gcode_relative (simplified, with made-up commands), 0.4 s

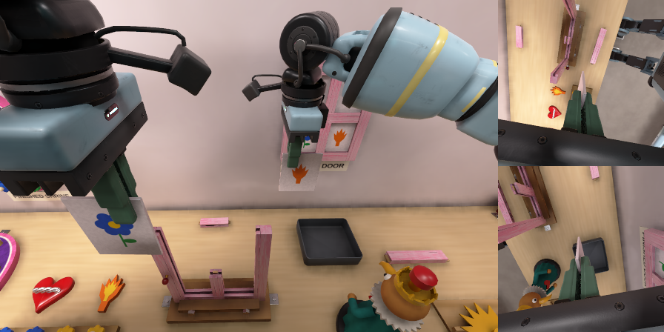R 541 -89 1097, 0 0 -100, 100 -1 0, 3. L 342 127 1181, 0 2 -100, -100 0 0, 3. Base. Camera 187 0 1355, 79 -1 -61, -1 -100 0

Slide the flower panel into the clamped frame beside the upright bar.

T1 G91 G1 X0.0 Y0.0 Z0.0 A0.0 B0.0 C0.0 S0.3
T2 G91 G1 X0.0 Y0.0 Z0.0 A0.0 B0.0 C0.0 S0.0
M100 (base) -2.1 12.5 0.2
